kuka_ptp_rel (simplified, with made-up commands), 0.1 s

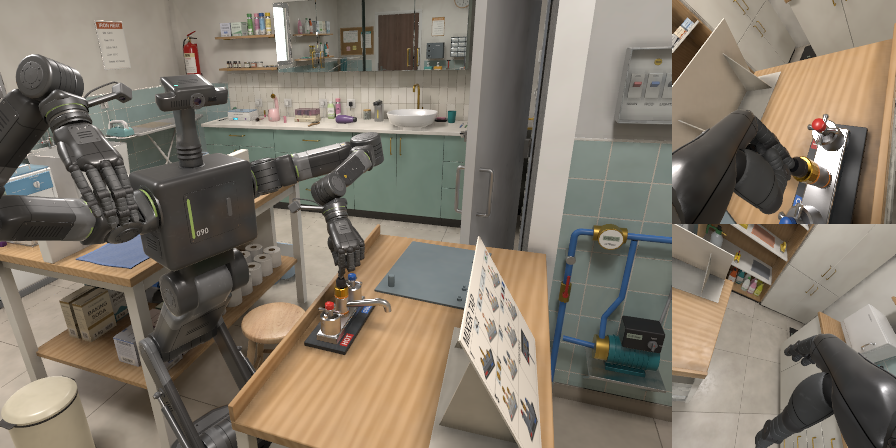R joints 140 65 -84 100 -82 106 -144, 366 -344 464, 0 0 -100, 100 0 0, 96, tips 15 -12 123, 21 106 124, 4 106 125, -13 107 122, -28 104 102. L joints 109 57 -106 132 63 -60 61, 401 144 153, 3 -2 -100, -92 40 -3, 0, tips 21 -44 80, 18 -45 123, 6 -44 74, -10 -40 66, -22 -38 59. Torso joints 325. Base. Camera 1116 -593 703, -65 66 -37, 72 69 -4

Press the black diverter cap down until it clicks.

L: SET_index({index_x 0.0, index_y -1.0, index_z 0.4})
